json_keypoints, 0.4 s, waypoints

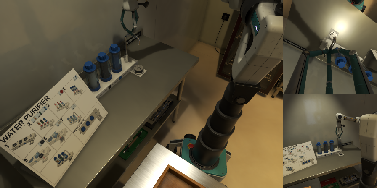R 556 -299 261, 1 0 -100, 39 92 0, 0, tips 0 -8 199, 5 2 194, -3 -2 194. Base. Camera 270 683 884, 15 -65 -74, -97 -23 0
{"arm": {"points": [554.3, -298.7, 380.8, 551.9, -308.4, 260.8, 559.7, -290.0, 260.8], "thumb": [0.0, -8.3, 198.7], "index": [5.3, 1.8, 194.4], "middle": [-3.1, -1.6, 194.3]}, "base": [0.0, 0.0, 0.000]}

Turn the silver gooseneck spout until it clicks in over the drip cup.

{"arm": {"points": [557.6, -302.5, 357.3, 554.0, -312.4, 237.4, 562.1, -293.1, 237.3], "thumb": [0.0, 6.8, 193.7], "index": [-0.9, -4.0, 193.1], "middle": [3.9, -8.4, 192.0]}, "base": [-0.1, -0.1, 0.000]}
